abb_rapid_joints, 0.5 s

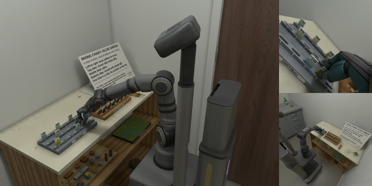R joints 37 -1 53 116 -27 25 37, 500 108 854, 11 0 -99, 99 0 11, 0, tips 13 35 104, 18 43 105, 5 44 105. Torso joints 348. Base. Camera -280 794 1535, 47 -75 -46, -86 -51 -3
MoveAbsJ [36.7,-0.6,53.2,115.7,-26.6,24.7,36.8], vmax, fine, tool0;
g_MoveTo 0.0;
Set_thumb [13.0,35.0,104.0];
Set_index [18.1,43.3,105.2];
Set_middle [5.4,44.1,104.8];
Set_torso [348.0];
Set_base [0.0,0.0,0.0];

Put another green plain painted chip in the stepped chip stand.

MoveAbsJ [36.4,-3.1,51.7,113.1,-18.6,27.8,29.3], vmax, fine, tool0;
Set_thumb [17.7,66.9,84.2];
Set_index [15.8,21.9,92.8];
Set_middle [3.8,32.0,97.9];
